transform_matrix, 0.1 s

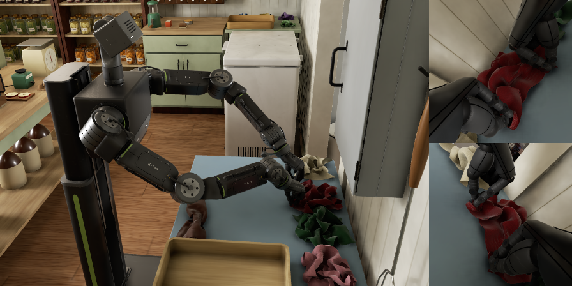R 659 -7 774, 3 2 -100, 86 50 4, 0, tips 11 32 106, 19 36 103, 6 44 106, -8 34 48, -18 34 44. L 668 104 787, 5 -2 -100, -91 40 -6, 0, tips 12 -38 102, 21 -41 105, 3 -42 105, -8 -35 51, -18 -33 46. Base. Camera 561 -1253 1675, -13 87 -47, 99 13 -3
right matrix: -0.501 0.865 0.034 0.659 0.866 0.500 0.020 -0.007 0.000 0.040 -0.999 0.774; gripper: 0.000; thumb: 0.011 0.032 0.106; index: 0.019 0.036 0.103; middle: 0.006 0.044 0.106; ring: -0.008 0.034 0.048; little: -0.018 0.034 0.044
left matrix: -0.403 -0.914 0.053 0.668 -0.915 0.402 -0.024 0.104 0.001 -0.058 -0.998 0.787; gripper: 0.000; thumb: 0.012 -0.038 0.102; index: 0.021 -0.041 0.105; middle: 0.003 -0.042 0.105; ring: -0.008 -0.035 0.051; little: -0.018 -0.033 0.046
base: 0.000 0.000 0.000

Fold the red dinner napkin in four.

right matrix: -0.500 0.865 0.035 0.660 0.866 0.500 0.018 -0.008 -0.002 0.039 -0.999 0.777; thumb: 0.014 0.053 0.098; index: 0.018 0.033 0.102; middle: 0.004 0.035 0.101; little: -0.018 0.034 0.043
left matrix: -0.403 -0.914 0.056 0.667 -0.915 0.402 -0.024 0.105 -0.001 -0.061 -0.998 0.792; gripper: 0.006; thumb: 0.012 -0.028 0.103; index: 0.022 -0.050 0.106; middle: 0.003 -0.050 0.106; ring: -0.008 -0.035 0.053; little: -0.018 -0.033 0.047
